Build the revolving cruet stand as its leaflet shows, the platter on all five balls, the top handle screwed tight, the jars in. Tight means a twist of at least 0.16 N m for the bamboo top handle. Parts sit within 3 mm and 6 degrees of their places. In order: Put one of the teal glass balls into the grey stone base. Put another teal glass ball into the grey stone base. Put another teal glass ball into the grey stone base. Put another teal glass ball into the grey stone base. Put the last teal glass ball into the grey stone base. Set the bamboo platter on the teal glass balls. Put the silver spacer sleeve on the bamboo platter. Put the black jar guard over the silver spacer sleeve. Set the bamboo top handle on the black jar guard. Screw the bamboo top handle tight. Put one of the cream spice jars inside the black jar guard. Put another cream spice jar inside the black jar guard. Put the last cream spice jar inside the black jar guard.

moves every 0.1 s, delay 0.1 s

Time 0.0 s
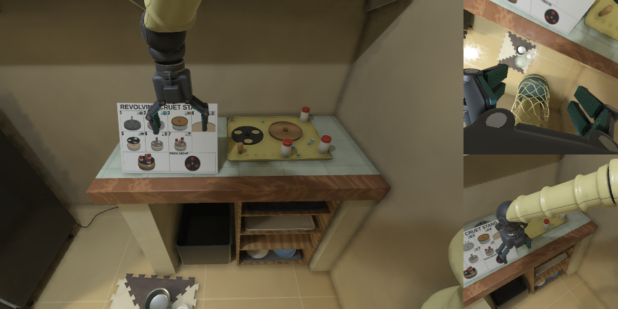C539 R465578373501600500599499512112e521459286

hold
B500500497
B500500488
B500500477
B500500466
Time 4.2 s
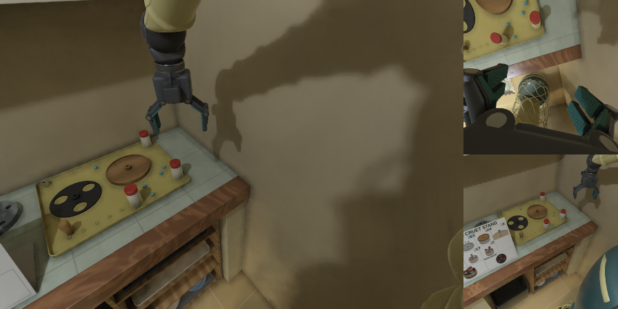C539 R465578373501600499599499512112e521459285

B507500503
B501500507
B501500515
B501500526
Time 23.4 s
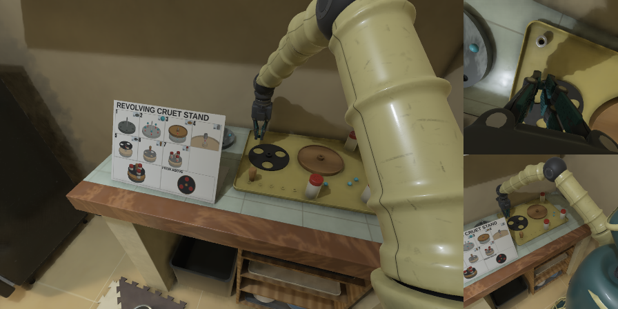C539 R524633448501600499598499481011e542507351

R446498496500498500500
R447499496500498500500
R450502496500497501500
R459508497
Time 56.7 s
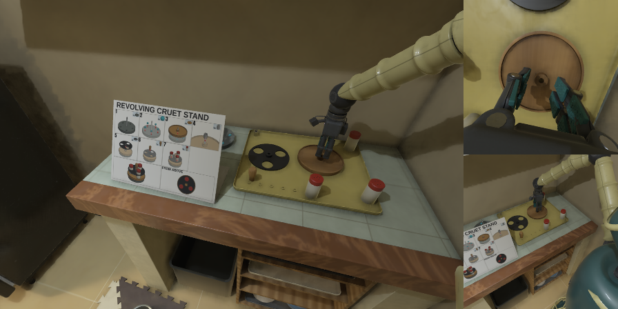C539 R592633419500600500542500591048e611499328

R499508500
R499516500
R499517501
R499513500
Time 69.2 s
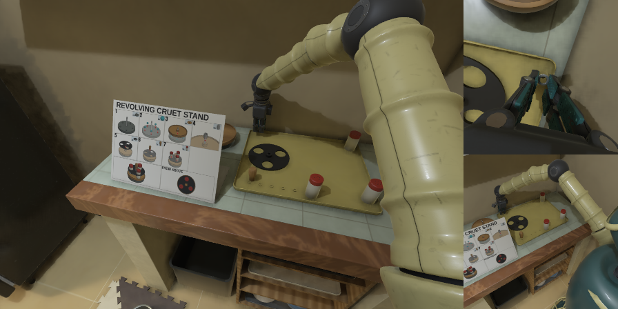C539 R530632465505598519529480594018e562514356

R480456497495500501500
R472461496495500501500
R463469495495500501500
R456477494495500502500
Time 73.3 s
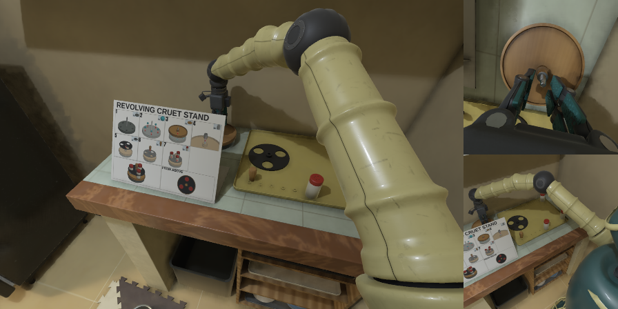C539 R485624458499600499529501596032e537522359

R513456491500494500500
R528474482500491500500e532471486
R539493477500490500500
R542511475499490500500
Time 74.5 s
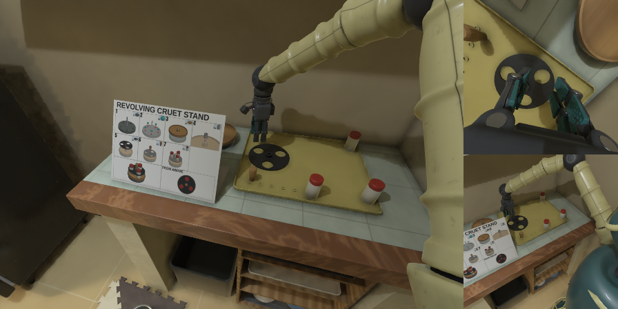C539 R528625432500600500489500599048e578501344

R520519487500494499500e519506499
R512517492500496499500e510506501
R506511496e503504502
R502504499e501502501
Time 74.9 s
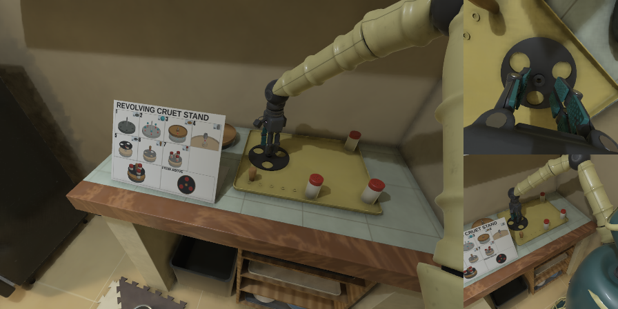C539 R538634426500600500480500598048e586503343

Re500501501
hold
hold
R499508499
R499516499
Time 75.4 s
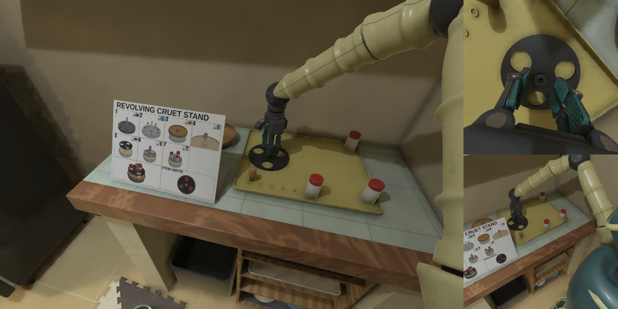C539 R539635426500600500480500598048e587504343

R500516500
R500512500
R500506499
hold
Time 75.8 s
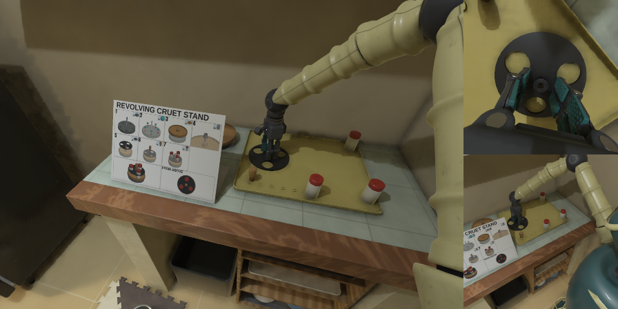C539 R538642426500600500480500598048e586507346

hold
R500500500500500500467
hold
hold
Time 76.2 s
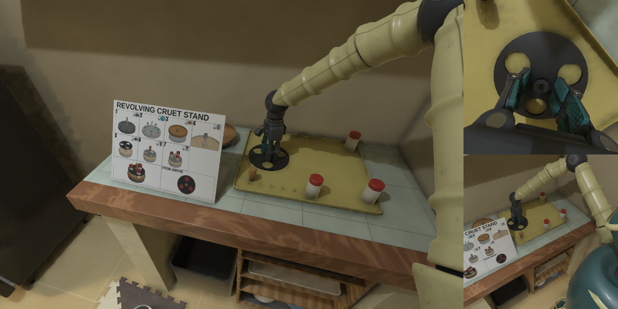C539 R539642426500600500480500598036e586507346

R499499500
hold
hold
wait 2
R499486500500502500500
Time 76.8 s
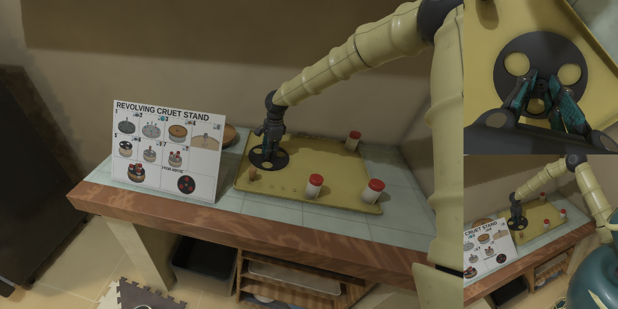C539 R538642426500600500480500598025e586507346

R498471501500506500500
R493458503500511500500
R486452507499515500500
R477455513499517500500
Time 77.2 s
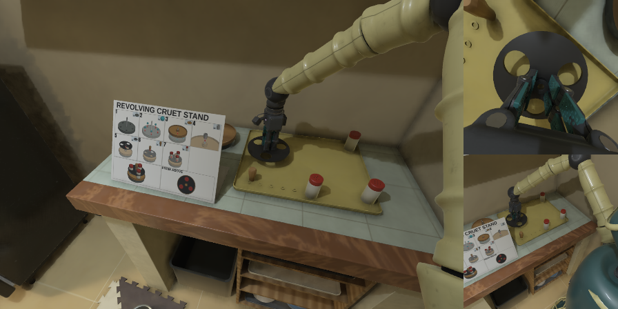C539 R535626428500600500496500600025e583499341

R469463518500518500500
R461474522500518499500
R456483525500518499500
R454489526500518500500
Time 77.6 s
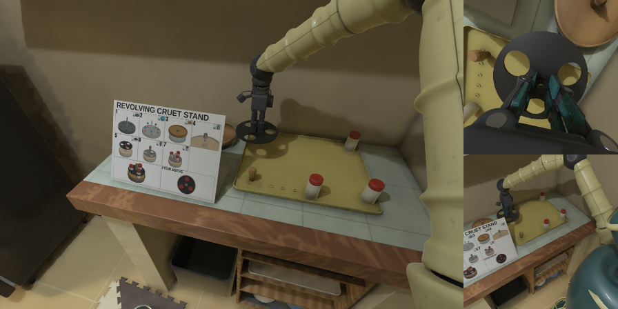C539 R522614436500600499520501598025e571496342

R454491526500518500500
R455490526501518500500
R455491526501517500500
R456493525501517500500
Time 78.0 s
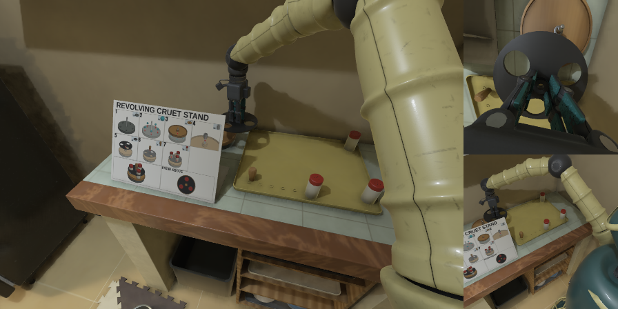C539 R499610449501600499550500587025e546504349

R458496524500517500500
R464502520500514501500
R472507516501511501500
R484511510501508500500
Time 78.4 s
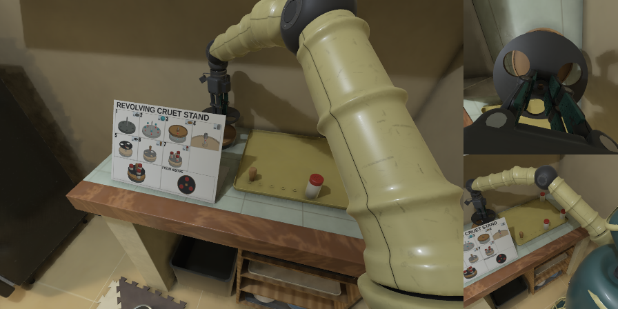C539 R483610458500600499567501574025e531515354

R492512505501505500500
R497508502
hold
hold
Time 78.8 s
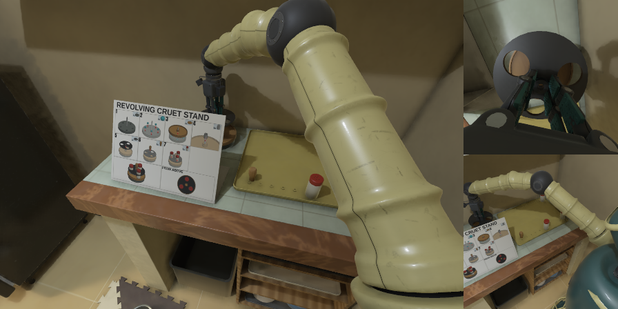C539 R481614460500600499571500571025e528519356

hold
R501504500
R501508500
R501511499500501500500e503505504
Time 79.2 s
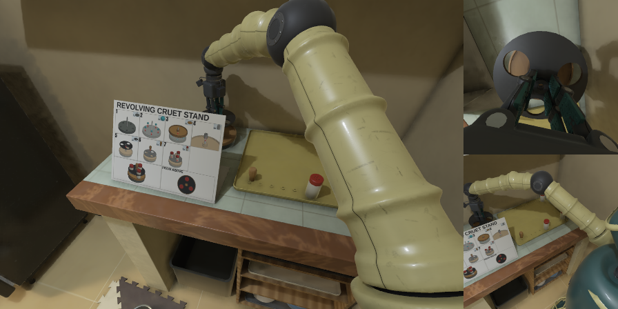C539 R481616460500600499571500571025e528519356

R500510499
R500510500500500500500
R500510500
R500511500
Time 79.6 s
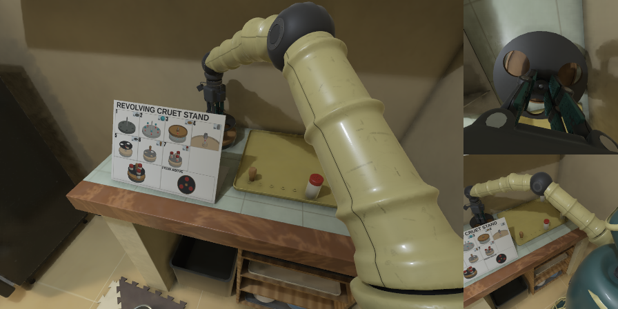C539 R481620460501600499571500570025e529521357

R500510500
R500506500
hold
R500499499
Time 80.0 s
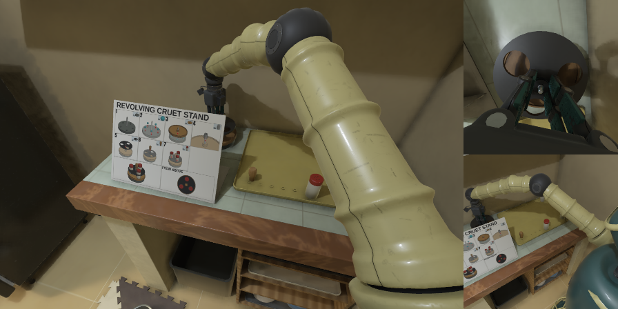C539 R481624460501600499571500570025e528523358

hold
R500500500500500500515
R500500500500500500513
hold
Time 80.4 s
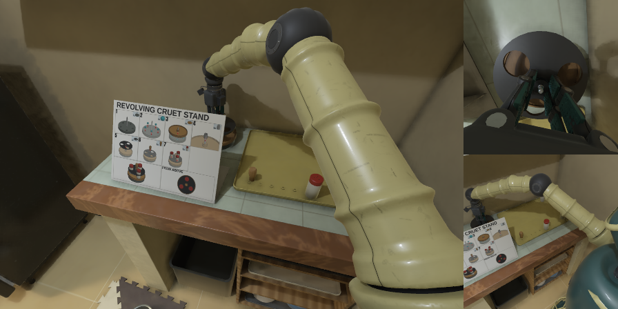C539 R481624460501600499571500570028e528523358

hold
R500497500
R500482500
R501467497500499500512
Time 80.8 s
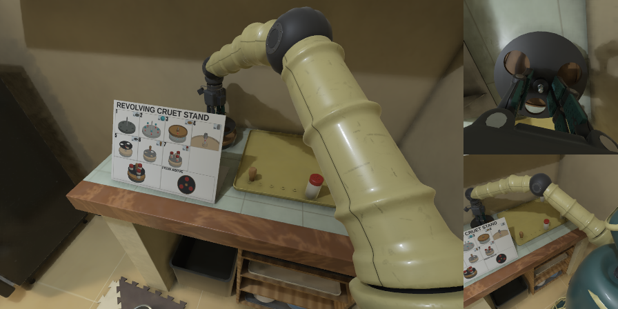C539 R481623460501600499571500570038e528523358

R506461488500493500500
R513465479500486500500
R520482470500482500500
R525499464500481500500
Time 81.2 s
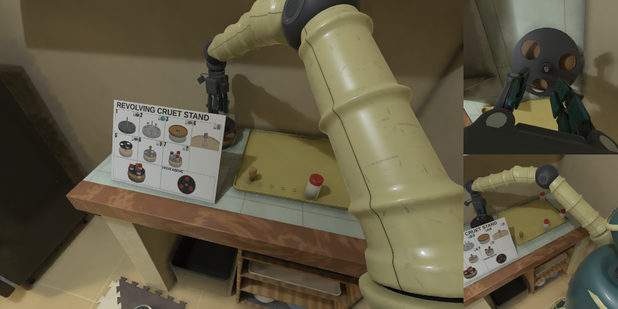C539 R487608452500600500557500582050e536507350

R528507462500481500500
R529509462499482500500
R529510462499482500500
R529510463499481500500e539484487
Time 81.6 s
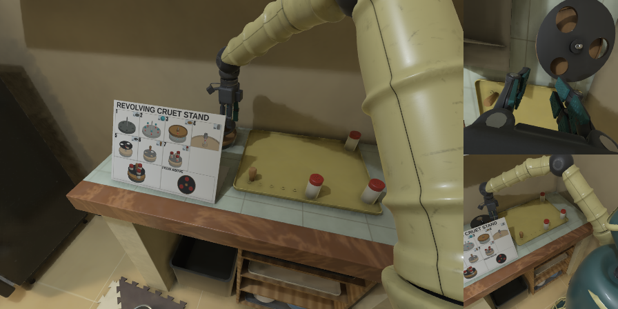C539 R499612435500600500532500595050e552495343

R528510462499481500500e539486486
R527510461500482500500e535487485
R524510460500482500500
R521509459499481500500
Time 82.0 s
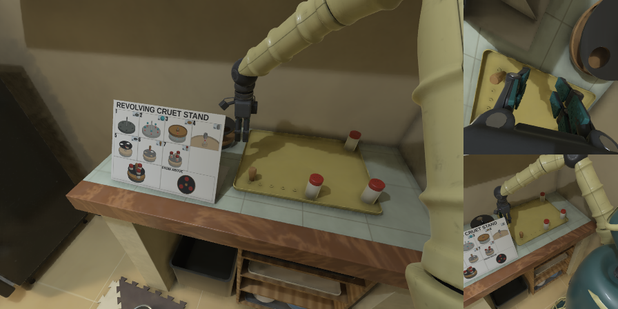C539 R510616420500600501507499600050e564490338

R517509457499482499500
R513510457499483499500
R508510462500484500500
R504511468500487500500
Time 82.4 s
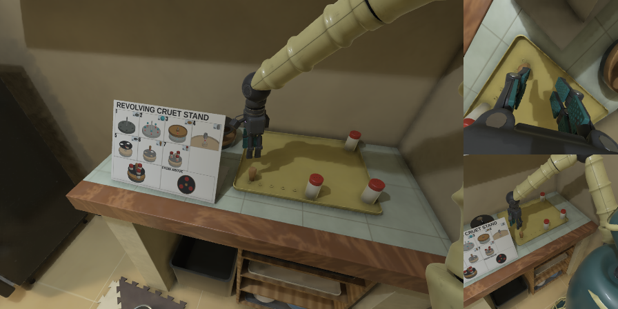C539 R517621399500600501476499597050e577484329

R502512478499491500500
R500512487499494500500
R500508495
hold
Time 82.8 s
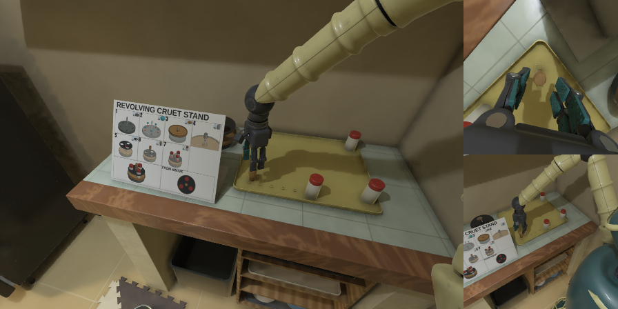C539 R518625392500600500467500594050e579484329

hold
hold
R499508500
R500516500
R500519500
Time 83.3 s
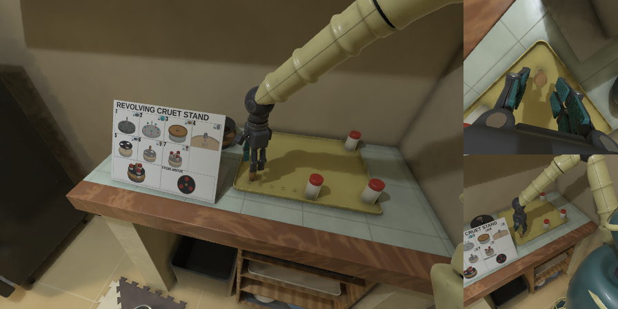C539 R518626392500600500467500594050e578485330

R500518500
R500516499
R500512500
R500506500
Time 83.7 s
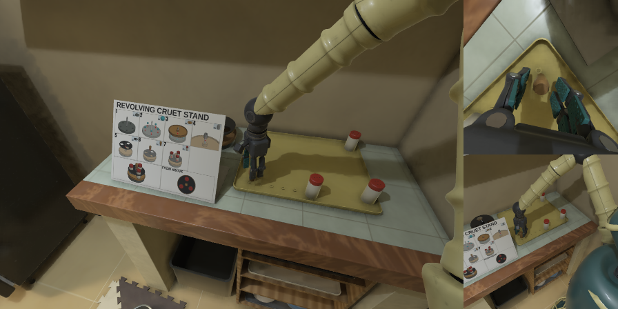C539 R518635392500600500467500594050e576488334

hold
hold
R500499500500500500468
hold
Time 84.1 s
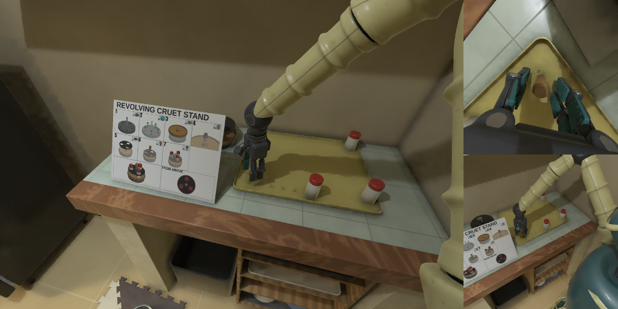C539 R518636392500600500467500594050e575489334

hold
hold
R499500500
hold
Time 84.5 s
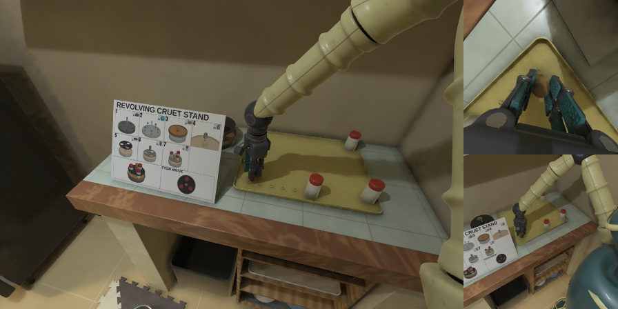C539 R518636392500600500467500594026e575489334

hold
hold
R498490509500497500500e507502501
R496480519500493499500e511504502
R493477531500488499500
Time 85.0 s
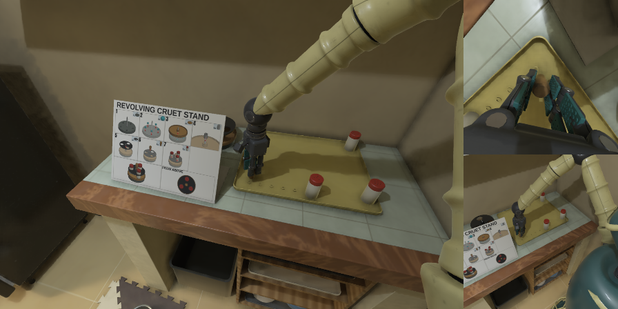C539 R517633395500600500464500593026e576489335

R488478541500484500500
R485479546500482500500
R484480546500481500500
R482480544500481500500
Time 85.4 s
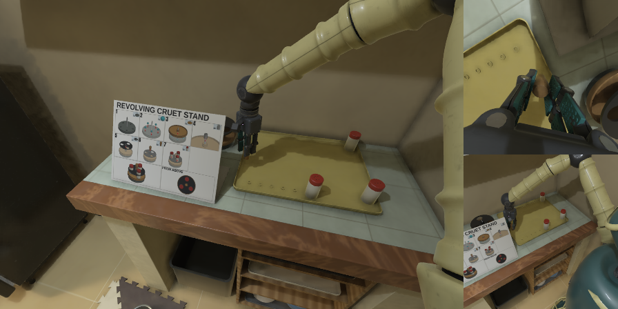C539 R512624413500600499442501581026e579496340

R479479544501481500500
R477480542501482501500
R475480541501482500500
R474480540501481500500
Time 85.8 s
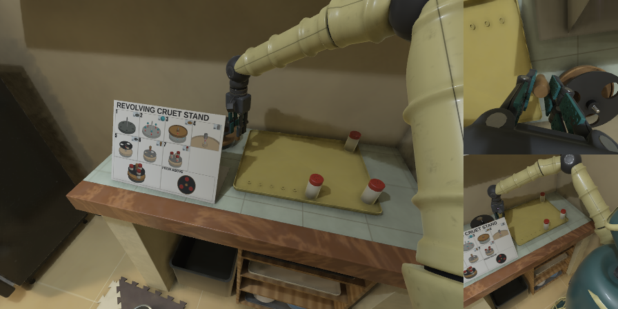C539 R503615433500600498421501561026e574505348

R472481539501481500500
R470482538501482500500
R470485536501483500500e466527517
R472491530501485500500e468528516
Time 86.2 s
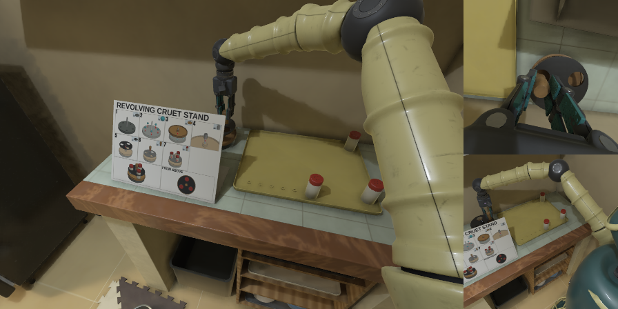C539 R490606450500600498407501536026e561515356

R476498524501487500500
R483506516501491500500
R491511508501495500500
R496508503
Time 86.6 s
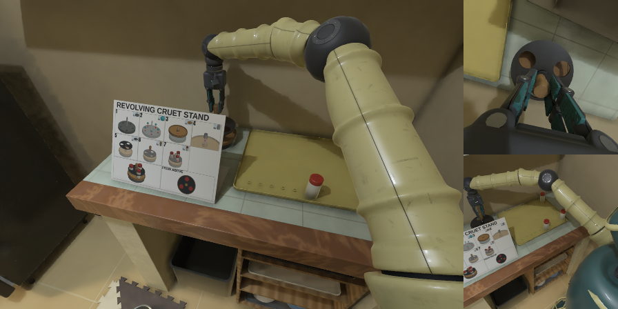C539 R481607459501600498402501520026e549527362

hold
hold
R499504499
R500510500
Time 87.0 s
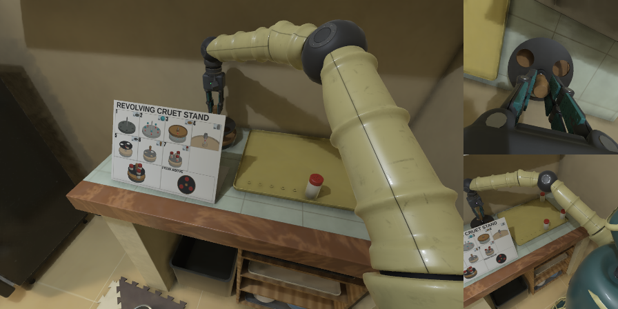C539 R481608460500600499402501519026e548528362

R500512500
R500509500500501500500
R500504499501511500500
R499501499501523499500
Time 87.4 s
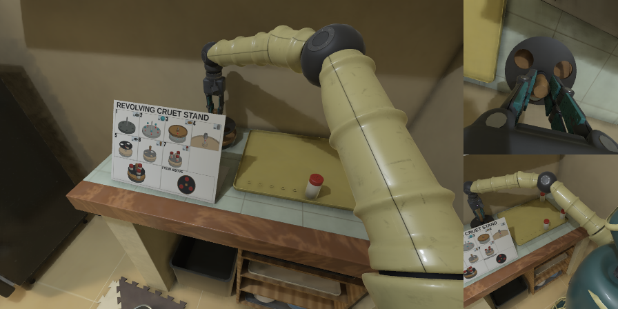C539 R481612460500600500403500526026e547529363

R499501499500537499500
R499502499500548500500
R499502499500553500500e489493497
R499502499499553499500
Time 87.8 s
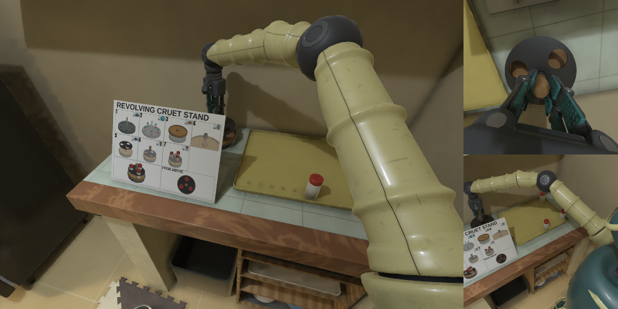C539 R481612460500600500433500574026e544526362

R499502499499553500500
R499502499500553500500
R498502499500553499500
R498502499499553499500e486496496
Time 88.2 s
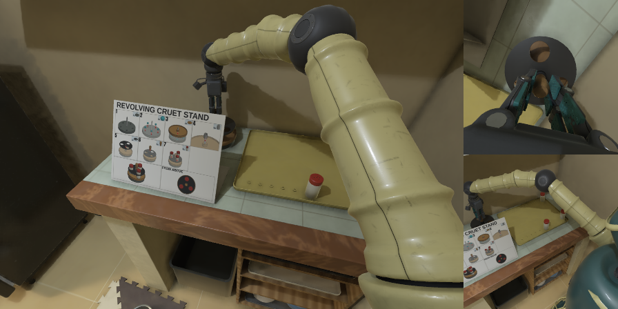C539 R481612460500600500508500600026e539522359

R498502499499553500500
R499502499500553500500
R498502499500553500500
R498502499499554500500
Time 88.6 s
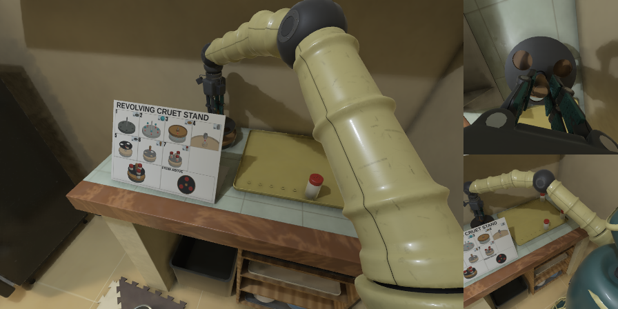C539 R481612460501600500584500554026e531519356

R498502499499553500500
R498502499499553500500
R498502499500553500500
R498502499500553500500
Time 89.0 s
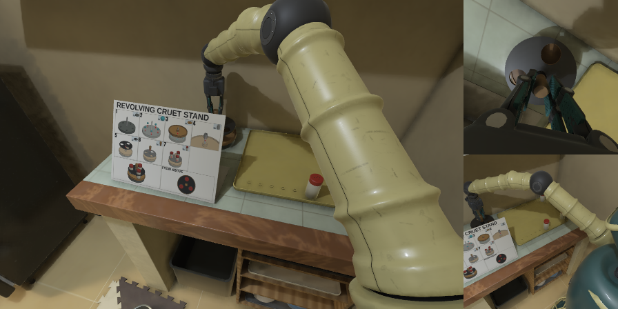C539 R481612460501600500597499475026e523517354

R498502499499553500500
R498502499499553500500
R498502499500553500500e482501496
R498502499500551499500
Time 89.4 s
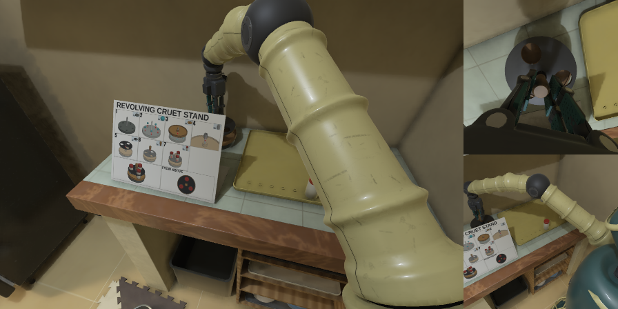C539 R481612460500600499557499418026e517517352

R498502499500543500500
R498502499500530500500
R498502499499516500500
hold
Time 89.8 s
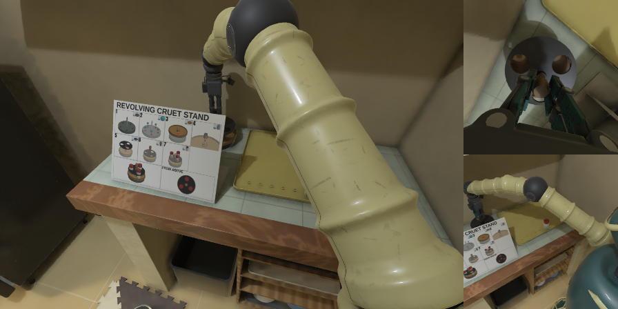C539 R481612460501600500503500400026e510517350

hold
R500500500500500500500
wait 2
R499500500
R499500500500499500515
R498501500500490500500
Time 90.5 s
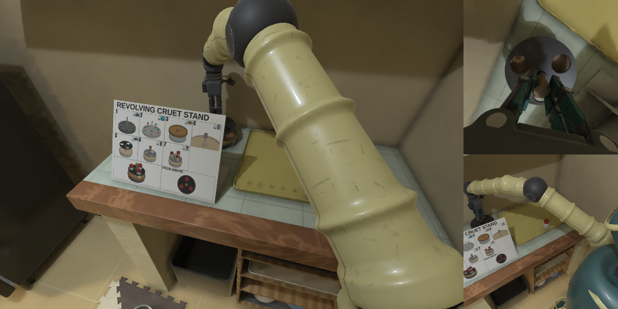C539 R481612460501600500502500400026e510517349

R498502499500478500500
R499502499500464500500
R500500499500453500500
R500499500500448500500
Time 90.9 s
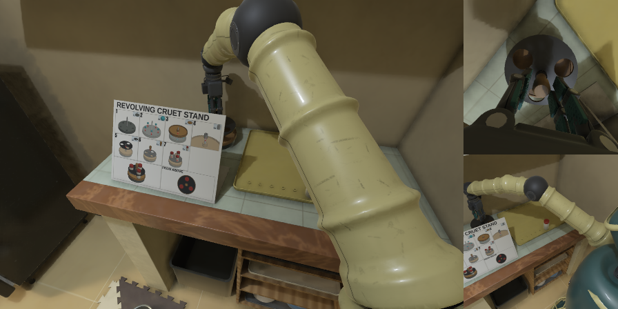C539 R480613460501600500534499406041e513517350

R500499500500447500500
R500500500500446500500
R500500500499446500500
R500499500499446500500
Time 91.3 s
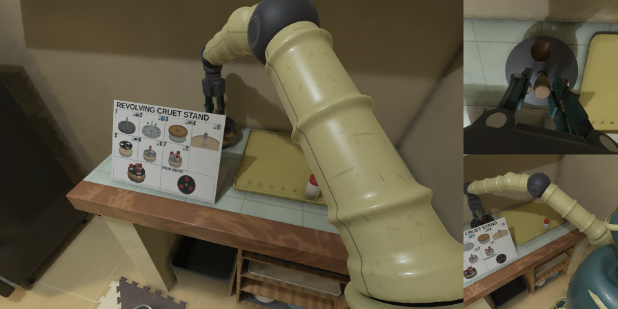C539 R480613460501600500592499461041e520517353

R500499500500446500500
R500499499500446501500e521504507
R500500499500446501500
R501501500500447500500
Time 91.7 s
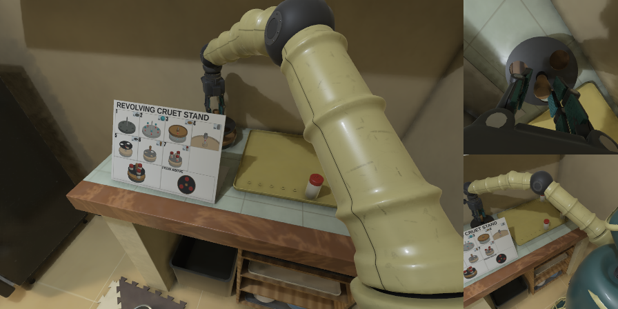C539 R480613460501600499591500542041e529519356

R500500500500447500500
R499499500500446500500
R500499500500446500500
R501500500500446500500e517509507
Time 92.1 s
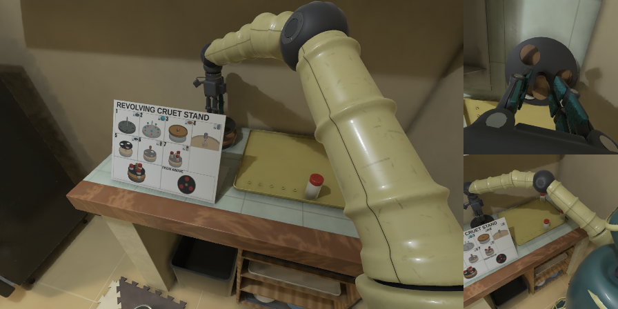C539 R480613460501600499530500595041e535521358

R500501500500447501500
R500500500499447501500
R500499500500446500500
R500500499500446500500
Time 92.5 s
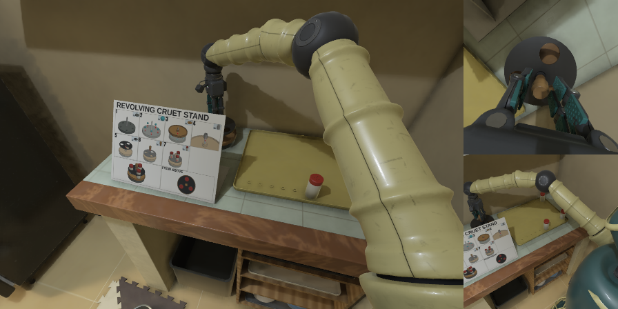C539 R480613460501600499449501586041e542525361

R500500499500447500476
R500500500500455500500e511510505
R500500500500468500500
R499501500500491501500
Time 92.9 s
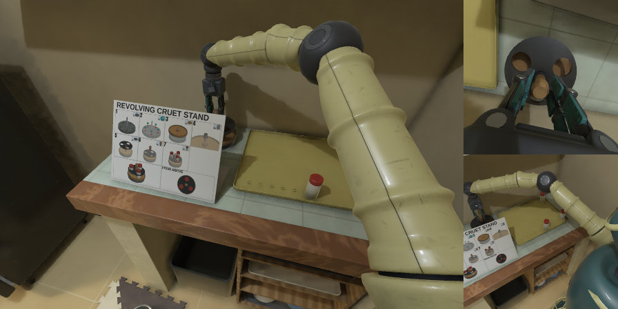C539 R480613460501600499403501526027e547529363

R499501500500515500500
R499501500500534500500
R499501500500547500500
R499501500500553500500
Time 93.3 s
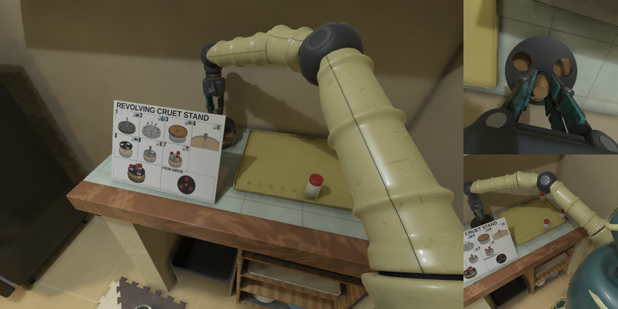C539 R480613460501600499408501540026e546529363

R499501499500555500500
R499501499500554499500e488492495
R499501499500554499500
R499501499500554500500
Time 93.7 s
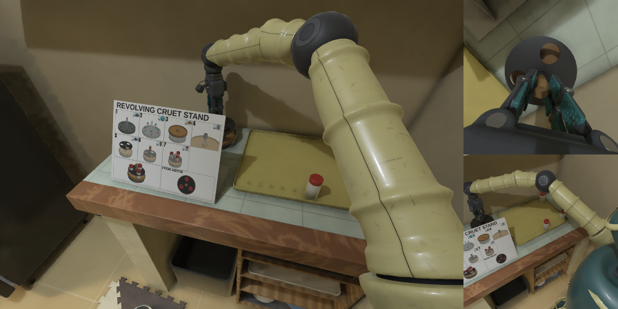C539 R481613460500600499477501597026e540523360

R499501499500554500500
R499501499500554499500
R499501499500554499500
R498501499500554500500
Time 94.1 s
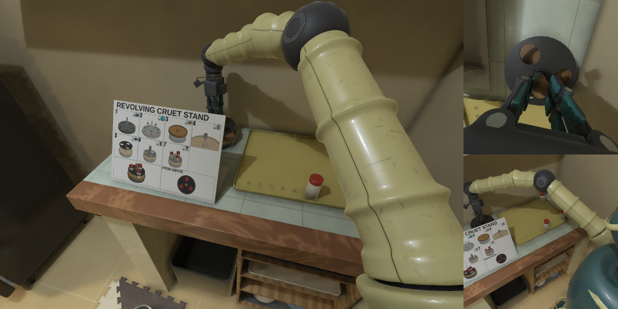C539 R481613460500600500557500582026e533520357

R498501499499554500500e484497495
R498501499499553499500
R498501499500554500500
R498501499500555500500
